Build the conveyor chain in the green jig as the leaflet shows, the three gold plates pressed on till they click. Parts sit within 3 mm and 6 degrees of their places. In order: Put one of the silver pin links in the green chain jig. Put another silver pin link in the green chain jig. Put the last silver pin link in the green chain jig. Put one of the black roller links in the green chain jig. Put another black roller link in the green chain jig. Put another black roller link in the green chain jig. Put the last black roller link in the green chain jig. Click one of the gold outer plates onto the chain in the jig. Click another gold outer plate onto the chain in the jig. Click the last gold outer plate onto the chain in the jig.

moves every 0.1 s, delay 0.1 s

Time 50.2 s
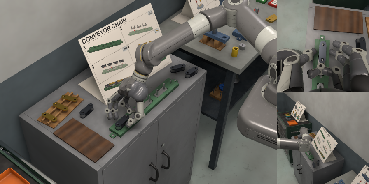C542 R484791533464586464422493562041t500467676i530539678m500531678r470475619e595711602

R463492518503498495500e466499487
R460497520503498495500e463499484
R460499521504499495500e461500481
R460500521504499496500
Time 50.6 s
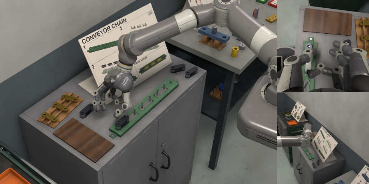C542 R470787541471590467420496560040t500467676i530539678m500531678r470475619e582709597

R460502521504499496500
R460503521504499496500
R468506517504499496500
R478508511
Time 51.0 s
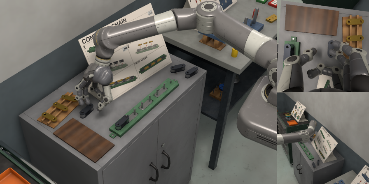C542 R452787550479593471419500558040t500467676i530539678m500531678r470475619e564710585

R489506506502500500500
R497502503
R500500501501500500500
hold
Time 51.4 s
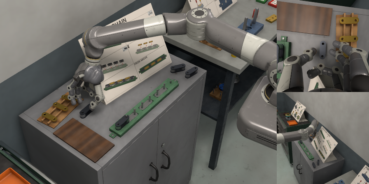C542 R446790553481594473418500557040t500467676i530539678m500531678r470475619e557712579

hold
R500509501
R500517500
R499518500
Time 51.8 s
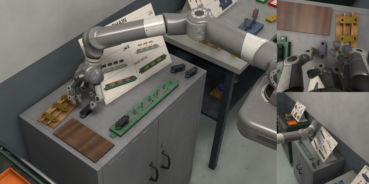C542 R446791553482595473418500557040t500467676i530539678m500531678r470475619e557713579

R499514500
R500510500
R500507499
R500503500
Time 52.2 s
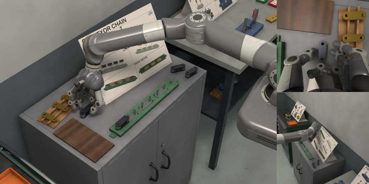C542 R446798553482595473418500557040t500467676i530539678m500531678r470475619e556716578

R500501500
hold
hold
Rt500506500m500490501
Rt500518499
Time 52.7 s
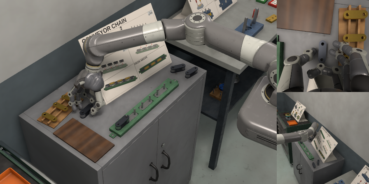C542 R446799553482595473418500557040t500467676i530539678m500531678r470475619e556717578

Rm500490500
Rm500489500
R500501500500501500500t500509499m500489499
Rt500507499m500488499
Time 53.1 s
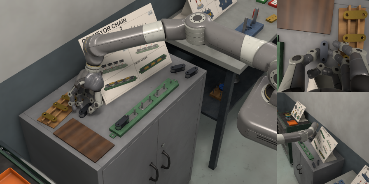C542 R446798553481595473418500557018t500481676i530539678m500522679r470475619e556717578

Rm500486497
Rm500483494
R501502499m500481493
hold
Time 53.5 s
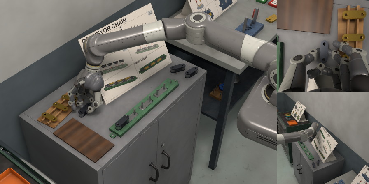C542 R446798554481595474419500558015t500482677i530539678m500520680r470475619e556717579

Rm500482493
Rm500482493
R500500500
R500493500
R500485500
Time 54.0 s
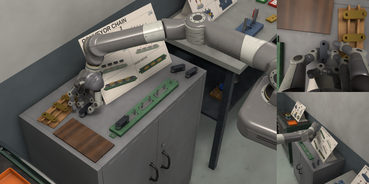C542 R446798553481595473419500558012t500482677i530539678m500517679r470475619e556717579

R500476500
R501473500
R500482500
R500494500
